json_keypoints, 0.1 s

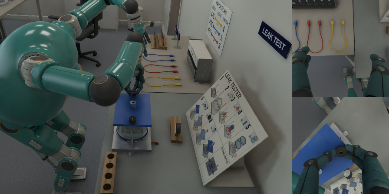R 436 -138 172, 0 -1 -100, 62 79 -1, 20, tips 0 -18 145, 12 19 146, -12 19 146. L 502 220 220, 39 -4 -92, -8 -100 0, 126, tips 0 84 140, 12 -83 142, -12 -82 141. Base. Camera 437 -1021 775, 5 81 -58, 100 -2 6
{"right": {"points": [436.2, -137.0, 292.1, 423.6, -153.8, 172.2, 448.3, -122.3, 171.9], "thumb": [0.0, -18.2, 145.3], "index": [11.5, 19.1, 146.2], "middle": [-11.5, 18.8, 145.5]}, "left": {"points": [455.1, 224.2, 330.6, 496.0, 147.1, 220.6, 507.8, 292.7, 219.9], "thumb": [0.0, 84.0, 140.3], "index": [11.5, -82.5, 142.0], "middle": [-11.5, -82.2, 141.5]}, "base": [0.0, 0.0, 0.000]}

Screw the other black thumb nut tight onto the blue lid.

{"right": {"points": [436.8, -135.0, 291.1, 426.0, -142.0, 171.1, 448.3, -130.2, 171.0], "thumb": [0.0, -3.1, 139.2], "index": [11.5, 7.7, 142.5], "middle": [-11.5, 9.2, 142.6]}, "left": {"points": [455.2, 224.7, 330.5, 496.1, 147.5, 220.5, 507.9, 293.2, 219.7], "thumb": [0.0, 84.3, 140.1], "index": [11.5, -83.1, 141.3], "middle": [-11.5, -82.3, 141.4]}}
